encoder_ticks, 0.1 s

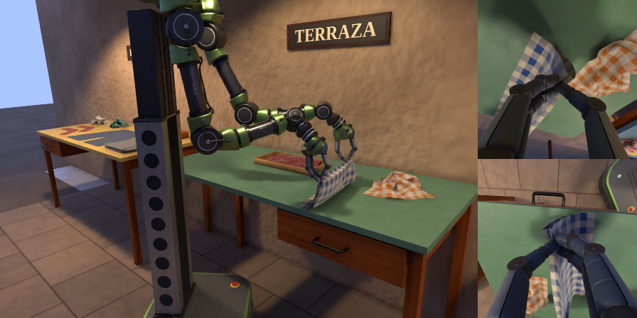R joints -21 1 102 -39 -71 -128, 539 -136 932, 15 -10 -98, -86 47 -18, 0, tips 0 -7 146, 12 5 147, -12 4 147. L joints -9 19 80 -2 -50 -170, 679 117 933, 14 -10 -99, 99 -2 14, 0, tips 0 5 145, 12 -5 147, -12 -5 147. Torso joints 730. Base. Camera 410 -1423 1355, -13 96 -26, 99 12 -4
1806,2064,3208,1600,1240,588,0,0,-7,146,12,5,147,-12,4,147,1944,2264,2956,2026,1477,114,0,0,5,145,12,-5,147,-12,-5,147,730,0,0,2048

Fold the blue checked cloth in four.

1774,2037,3307,1611,1176,538,1,0,14,134,12,-10,139,-12,-11,139,1954,2200,3115,2015,1375,132,0,0,-14,135,12,10,139,-12,10,139,730,0,0,2048
